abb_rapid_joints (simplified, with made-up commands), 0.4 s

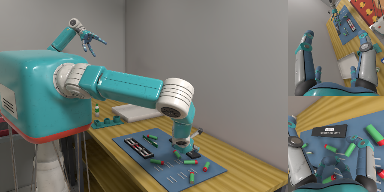R joints 51 81 -92 103 -18 -8 -77, 484 -391 81, 66 34 -67, -60 -30 -74, 67, tips 0 -98 106, 42 0 123, 0 -17 79, -43 0 123. L joints 56 64 -5 89 -61 97 -142, 459 298 507, 14 -81 -57, -97 0 -25, 126, tips 0 73 123, 73 0 123, 0 -73 123, -73 0 123. Torso joints 522. Camera -360 -981 619, 67 69 -27, 72 -69 1
T_ROB_R: MoveAbsJ [50.8,81.2,-92.1,103.1,-17.9,-8.3,-77.3], v10, fine, tool0;
T_ROB_R: g_MoveTo 67.1;
T_ROB_R: Set_thumb [0.0,-97.5,105.7];
T_ROB_R: Set_index [42.4,0.0,123.3];
T_ROB_R: Set_middle [0.0,-17.0,79.0];
T_ROB_R: Set_ring [-42.6,0.0,123.1];
T_ROB_L: MoveAbsJ [56.3,64.0,-4.6,88.9,-61.1,96.6,-141.9], v10, fine, tool0;
T_ROB_L: g_MoveTo 126.1;
T_ROB_L: Set_thumb [0.0,72.7,123.1];
T_ROB_L: Set_index [72.8,0.0,123.1];
T_ROB_L: Set_middle [0.0,-72.8,123.1];
T_ROB_L: Set_ring [-72.8,0.0,123.1];
Set_torso [521.8];

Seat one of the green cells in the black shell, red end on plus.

T_ROB_R: MoveAbsJ [36.6,77.1,-70.1,83.4,-27.1,26.2,-89.1], v300, fine, tool0;
T_ROB_R: g_MoveTo 66.9;
T_ROB_R: Set_thumb [0.0,-98.0,105.2];
T_ROB_R: Set_index [42.7,0.0,123.3];
T_ROB_R: Set_middle [0.0,-17.0,78.9];
T_ROB_R: Set_ring [-42.7,0.0,123.4];
T_ROB_L: MoveAbsJ [56.3,64.0,-4.6,88.8,-61.1,96.6,-142.0], v10, fine, tool0;
